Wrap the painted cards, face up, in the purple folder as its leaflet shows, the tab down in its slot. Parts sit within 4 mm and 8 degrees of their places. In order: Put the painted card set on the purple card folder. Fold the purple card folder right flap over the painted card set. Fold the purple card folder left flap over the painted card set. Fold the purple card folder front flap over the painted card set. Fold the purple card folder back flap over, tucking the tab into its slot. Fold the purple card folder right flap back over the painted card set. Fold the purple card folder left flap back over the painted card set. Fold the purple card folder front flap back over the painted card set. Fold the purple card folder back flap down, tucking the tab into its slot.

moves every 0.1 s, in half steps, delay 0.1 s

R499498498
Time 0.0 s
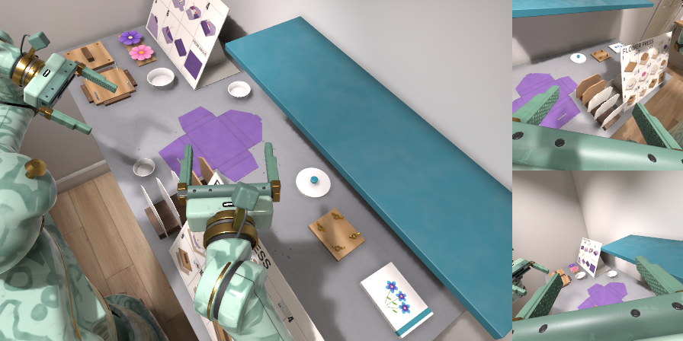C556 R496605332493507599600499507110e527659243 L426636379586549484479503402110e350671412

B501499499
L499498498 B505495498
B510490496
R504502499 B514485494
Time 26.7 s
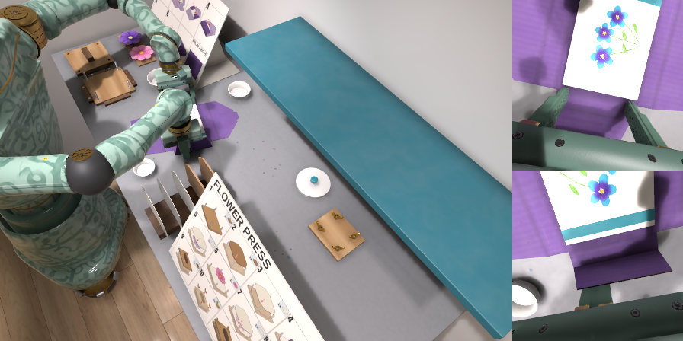C556 R456716406501600498594500533000e425645344 L446715458511595471406500466084e390657526

R498492501527500509500
R498480507519500505500
R495474514511500504500
R492470519
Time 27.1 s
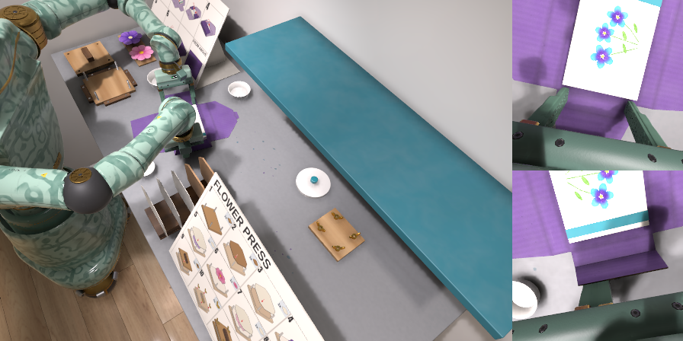C556 R456714407495599516594500533000e425649335 L446715458511595471406501466084e390657526

R489474529504500502500
R487484535507500502500
R485496539
R486500541504500502500
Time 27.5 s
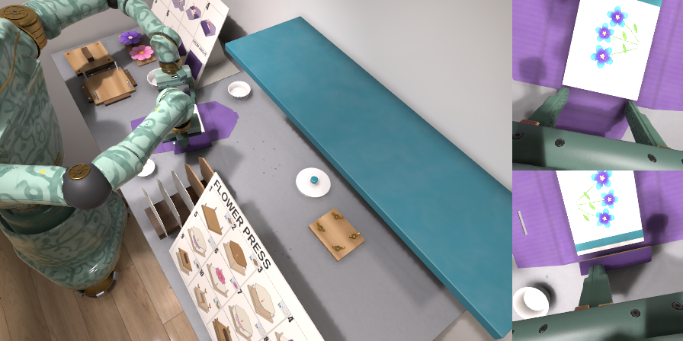C556 R454709413493598520594500533000e425647338 L446715458511595471406501466084e390657526

R487494535508500504500
R490486526512500503500
R492490522516500505500
R493498521518500506500
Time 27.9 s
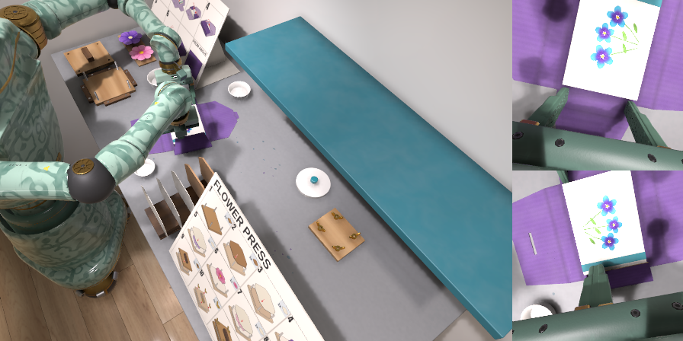C556 R451708420491596526594500533000e425649341 L446715458511595471406501466084e390657526

R497506512516500505500
R498512501515500506500
R500512497522500508500
R500510497526500508500 L499504498
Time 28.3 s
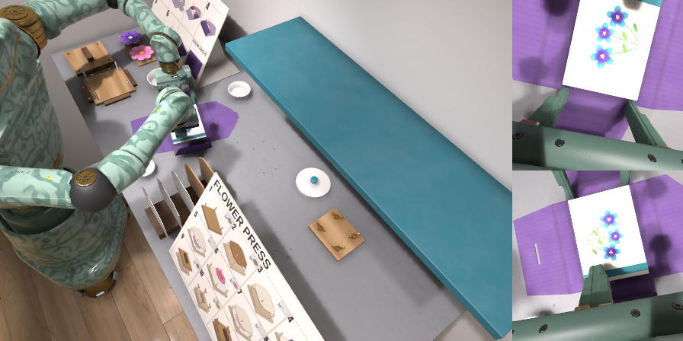C556 R450709423487592537594500533000e425654338 L446715458511595471406501466084e390657526

R500510497518500506500 L499492498
R500508500 L499478506501500502466
R498506501 L494470538515500506500
L487474571533500513460
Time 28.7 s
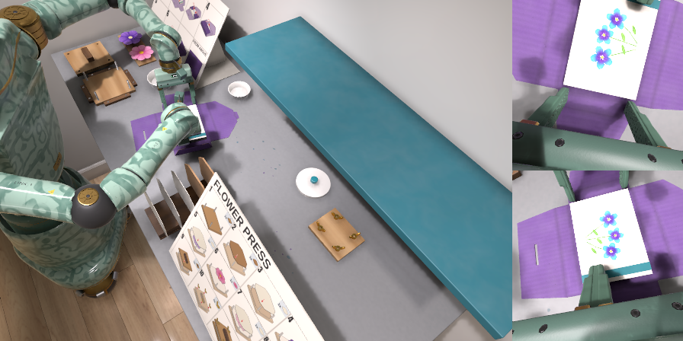C556 R451711423483586549594500533000e424660333 L446713459510595472406500466073e390656526

L490486584545500516460
R500500500 L494496581549500517467
L493506559533500513500
L491512537
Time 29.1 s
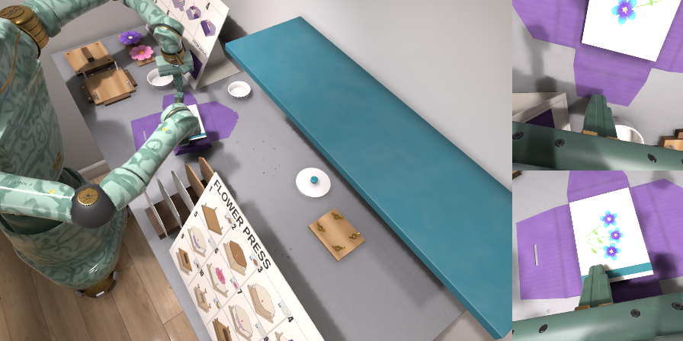C556 R451712423483586548594500533000e424660333 L444710475500600501406500466000e392649525

L495510519
L496504505
hold
hold
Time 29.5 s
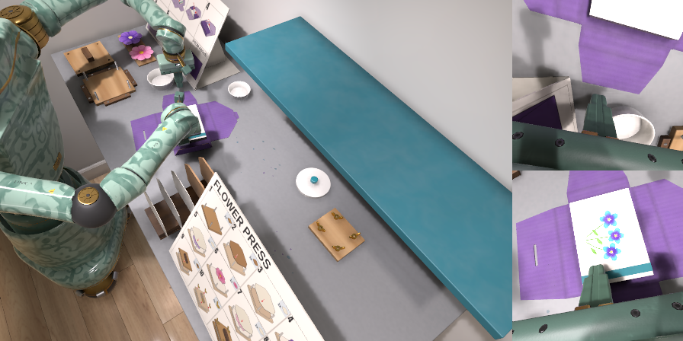C556 R451712423483586548594500533000e424660333 L443712480498600506406500466000e391649526

R501474484481500492500e505466509 L505490491
R505452468461500485500 L510482477497500500540
R513450452454500483500 L506488452478500492540
R519464437452500484500 L502502430456500483540
